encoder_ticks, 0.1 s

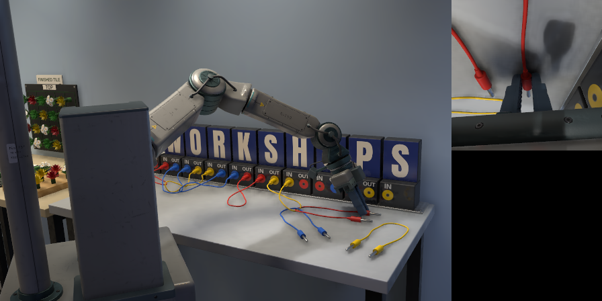R joints 44 65 -54 80 35 40 41, 162 -657 895, -32 -33 -89, 71 -70 0, 13. Torso joints 543. Base. Camera -927 18 1371, 94 -26 -23, -28 -96 -5
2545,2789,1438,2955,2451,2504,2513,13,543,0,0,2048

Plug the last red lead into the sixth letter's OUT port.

2537,2756,1442,2983,2442,2491,2478,0,543,0,0,2048
